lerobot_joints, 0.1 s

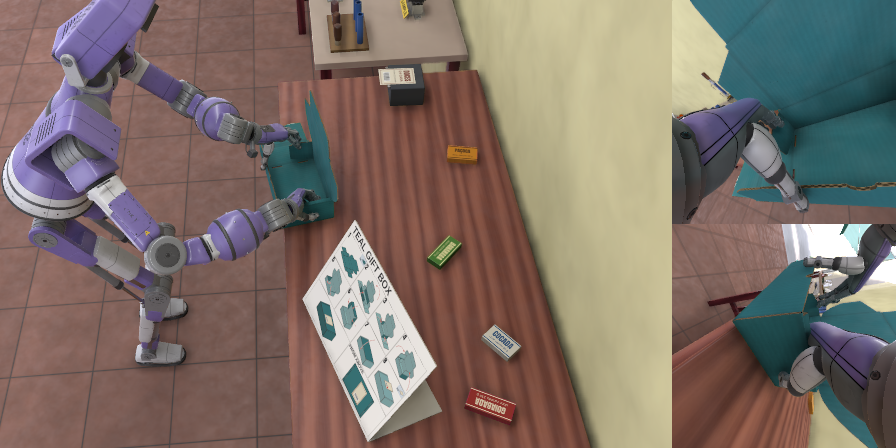R joints 63 38 -46 83 83 -42 -98, 604 -129 814, 67 8 -74, -12 99 0, 6, tips 13 43 119, 21 63 123, 4 64 123, -12 68 122. L joints 60 14 -52 105 -12 -107 74, 522 69 857, 14 8 -99, -84 -51 -16, 96, tips 14 21 119, 21 -102 125, 4 -110 125, -13 -107 121. Torso joints 426. Base. Camera 593 -1410 2399, 3 62 -79, 100 -8 -2
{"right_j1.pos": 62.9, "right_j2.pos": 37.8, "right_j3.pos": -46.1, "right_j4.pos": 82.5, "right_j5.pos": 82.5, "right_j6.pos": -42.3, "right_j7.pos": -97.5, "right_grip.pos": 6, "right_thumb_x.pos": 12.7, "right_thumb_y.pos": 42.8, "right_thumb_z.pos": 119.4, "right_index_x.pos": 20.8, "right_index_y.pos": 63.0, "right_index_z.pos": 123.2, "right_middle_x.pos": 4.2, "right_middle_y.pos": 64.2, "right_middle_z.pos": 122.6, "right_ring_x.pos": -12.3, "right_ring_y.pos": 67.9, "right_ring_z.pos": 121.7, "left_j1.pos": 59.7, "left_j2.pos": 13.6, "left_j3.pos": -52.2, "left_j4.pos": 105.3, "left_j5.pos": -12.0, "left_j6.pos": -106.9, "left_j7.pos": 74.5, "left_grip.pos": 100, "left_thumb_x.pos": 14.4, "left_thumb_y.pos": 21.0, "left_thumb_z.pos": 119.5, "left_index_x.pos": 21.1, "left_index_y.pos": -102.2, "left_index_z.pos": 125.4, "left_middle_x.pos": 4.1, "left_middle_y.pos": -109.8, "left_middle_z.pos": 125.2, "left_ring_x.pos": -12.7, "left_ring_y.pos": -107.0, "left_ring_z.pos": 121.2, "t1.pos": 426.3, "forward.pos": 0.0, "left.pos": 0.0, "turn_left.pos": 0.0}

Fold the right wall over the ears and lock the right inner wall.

{"right_j1.pos": 62.9, "right_j2.pos": 37.3, "right_j3.pos": -46.2, "right_j4.pos": 81.4, "right_j5.pos": 83.0, "right_j6.pos": -42.4, "right_j7.pos": -98.5, "right_grip.pos": 0, "right_thumb_x.pos": 19.6, "right_thumb_y.pos": 60.6, "right_thumb_z.pos": 112.5, "right_index_x.pos": 20.6, "right_index_y.pos": 52.0, "right_index_z.pos": 119.6, "right_middle_x.pos": 4.2, "right_middle_y.pos": 57.6, "right_middle_z.pos": 121.1, "right_ring_x.pos": -12.3, "right_ring_y.pos": 65.0, "right_ring_z.pos": 121.7, "left_j1.pos": 59.5, "left_j2.pos": 13.4, "left_j3.pos": -51.6, "left_j4.pos": 104.4, "left_j5.pos": -11.1, "left_j6.pos": -106.6, "left_j7.pos": 74.5, "left_grip.pos": 100, "left_thumb_x.pos": 15.7, "left_thumb_y.pos": 25.0, "left_thumb_z.pos": 118.1, "left_index_x.pos": 21.1, "left_index_y.pos": -102.4, "left_index_z.pos": 125.6, "left_middle_x.pos": 4.2, "left_middle_y.pos": -103.0, "left_middle_z.pos": 127.0, "left_ring_x.pos": -12.6, "left_ring_y.pos": -107.2, "left_ring_z.pos": 121.1, "t1.pos": 425.8, "forward.pos": -0.1, "left.pos": 0.1, "turn_left.pos": 0.0}
